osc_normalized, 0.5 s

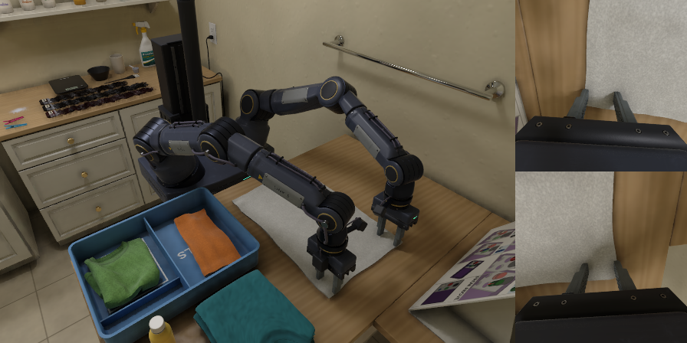R 682 -49 18, 9 0 -100, 100 -1 9, 44. L 683 195 18, 9 0 -100, -100 1 -9, 43. Base. Camera 966 -480 733, -64 48 -61, 60 80 0

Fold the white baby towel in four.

[-0.081, 0.001, -0.015, 0.000, 0.124, -0.002, 0.21, -0.076, 0.001, -0.019, 0.002, 0.110, 0.001, 0.21, 0.000, 0.000, 0.000]
